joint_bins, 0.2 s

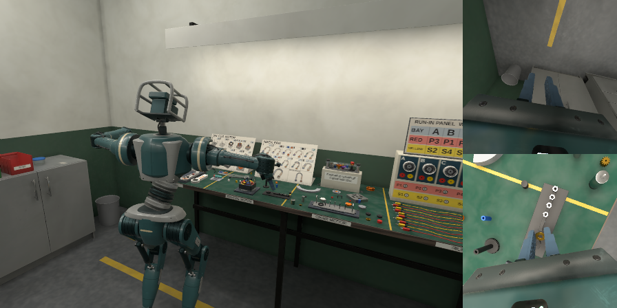R joints 106 102 -116 114 -121 80 89, 330 -568 51, 14 -38 -92, -95 -31 -2, 18. L joints 96 70 -93 72 -103 87 -105, 495 578 129, 10 24 -96, -96 29 -3, 22. Torso joints 329. Base. Camera -1151 -610 611, 95 20 -23, 21 -98 2

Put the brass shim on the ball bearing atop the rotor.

134 127 140 113 161 140 106 22 128 128 128 128 128 128 128 51 128 128 128 128
